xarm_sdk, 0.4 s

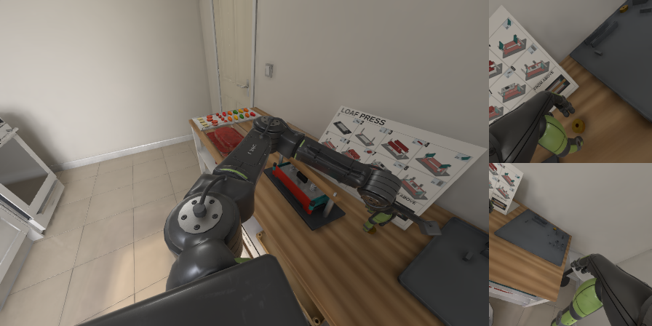R 281 -287 365, 0 0 -100, 100 0 0, 96, tips 15 -12 123, 21 106 124, 4 106 125, -12 107 122, -28 104 102. L 527 224 36, 0 1 -100, -100 -9 0, 46, tips 15 -17 124, 23 -77 126, 6 -78 125, -10 -40 66, -21 -40 59. Base. Head 71 37. Camera 50 82 498, 26 75 -60, 94 -33 0
right.set_servo_cartesian([281.1, -286.6, 364.8, -179.9, 0.0, 90.0])
right.set_gripper_position(850)
right.move_thumb(15.0, -12.1, 123.0)
right.move_index(21.1, 105.7, 124.2)
right.move_middle(4.0, 106.4, 125.3)
right.move_ring(-12.5, 106.8, 121.6)
right.move_little(-28.1, 104.4, 102.2)
left.set_servo_cartesian([527.2, 223.8, 35.8, -179.9, 0.3, -85.1])
left.set_gripper_position(407)
left.move_thumb(15.3, -16.6, 124.4)
left.move_index(23.3, -77.2, 125.6)
left.move_middle(6.4, -77.8, 125.2)
left.move_ring(-9.7, -40.5, 66.0)
left.move_little(-21.5, -39.6, 59.3)
base.move(0.0, 0.0, 0.0)
head.move(70.9, 37.2)

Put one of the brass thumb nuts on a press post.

right.set_servo_cartesian([281.2, -286.7, 364.7, -179.9, 0.1, 90.0])
right.move_thumb(14.9, -12.0, 123.1)
right.move_index(21.1, 105.6, 124.3)
right.move_middle(3.9, 106.3, 125.3)
right.move_ring(-12.6, 106.7, 121.6)
right.move_little(-28.2, 104.3, 102.2)
left.set_servo_cartesian([527.2, 223.9, 27.4, -179.9, 0.4, -85.1])
left.set_gripper_position(368)
left.move_thumb(14.4, -18.6, 124.4)
left.move_index(23.3, -74.6, 125.5)
left.move_middle(6.4, -74.9, 125.2)
left.move_ring(-9.7, -40.2, 66.6)
left.move_little(-21.4, -38.6, 59.5)
